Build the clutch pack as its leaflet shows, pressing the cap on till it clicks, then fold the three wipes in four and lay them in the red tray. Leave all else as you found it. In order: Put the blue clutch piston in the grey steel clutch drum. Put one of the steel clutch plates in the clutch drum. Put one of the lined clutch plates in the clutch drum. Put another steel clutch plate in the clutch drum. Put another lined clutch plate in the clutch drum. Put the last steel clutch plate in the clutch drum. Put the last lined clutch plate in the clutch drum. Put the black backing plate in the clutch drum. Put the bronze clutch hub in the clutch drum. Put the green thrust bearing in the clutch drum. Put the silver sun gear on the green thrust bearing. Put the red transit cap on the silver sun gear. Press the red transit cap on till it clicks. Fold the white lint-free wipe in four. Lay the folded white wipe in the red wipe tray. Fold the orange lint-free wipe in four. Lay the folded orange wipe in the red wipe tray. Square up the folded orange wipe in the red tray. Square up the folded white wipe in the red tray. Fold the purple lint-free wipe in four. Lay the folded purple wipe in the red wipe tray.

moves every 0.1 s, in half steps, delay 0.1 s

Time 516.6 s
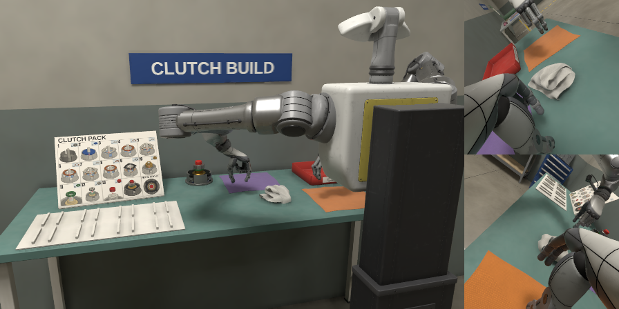C514 R598614600500600500401500487069t512508634i526594635m507593636r489544571e690507608 L508622612500600500403500476024t514478634i517421635m507453580r489457571e454547530

L537518495
L538520494
L537518495
L533518497
L527514496
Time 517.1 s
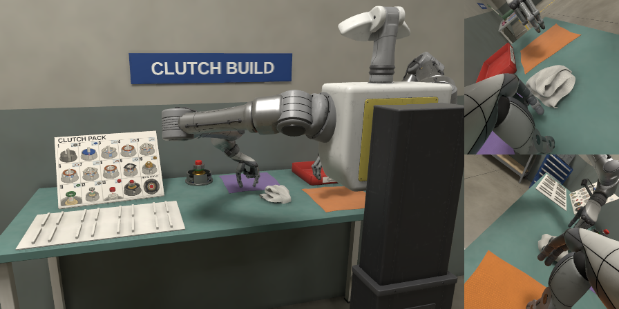C514 R598614600500600500401500487069t512508634i526594635m507593636r489544571e690507609 L517627611500600500403500476024t514478634i517421635m507453580r489457571e456550533

L521510496
L516506496
L510502496
L504500499
hold
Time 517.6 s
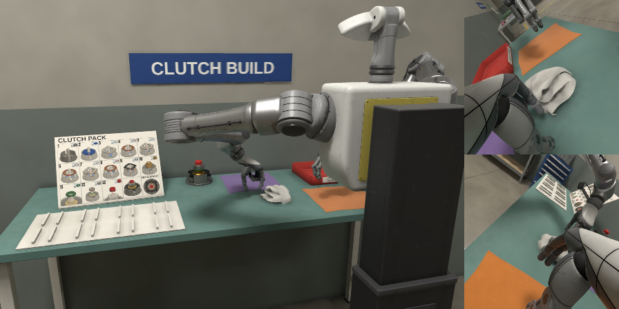C514 R598614600500600500401500487069t512508634i526594635m507593636r489544571e690507609 L521630610500600500403500476024t514478634i517421635m507453580r489457571e457552534

hold
Lt500499500i500499500
L503498497t501496500i500503500
L504498496t501495500i500504500
L507500496500500497500
L511502495t500499500i500501500
